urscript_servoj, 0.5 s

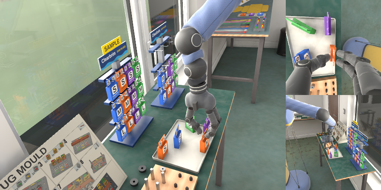R joints 79 34 -115 105 -65 -10 -24, 608 -165 97, -13 0 -99, -99 -6 13, 17, tips 0 -20 177, 15 19 178, -15 19 178. Torso joints 916. Base. Camera 325 494 692, 57 -65 -50, -80 -59 -13
servoj([1.3839, 0.5958, -2.0056, 1.8262, -1.1320, -0.1694, -0.4253])
rq_move(227)
set_thumb([0.000, -0.020, 0.177])
set_index([0.015, 0.019, 0.178])
set_middle([-0.015, 0.019, 0.178])
set_torso([0.916])
set_base([0.000, 0.000, 0.0000])

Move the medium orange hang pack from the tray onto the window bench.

servoj([1.3786, 0.5963, -2.0066, 1.8246, -1.1260, -0.1761, -0.4286])
rq_move(242)
set_thumb([0.000, -0.015, 0.177])
set_index([0.015, 0.014, 0.178])
set_middle([-0.015, 0.015, 0.178])
set_base([0.000, 0.000, -0.0002])
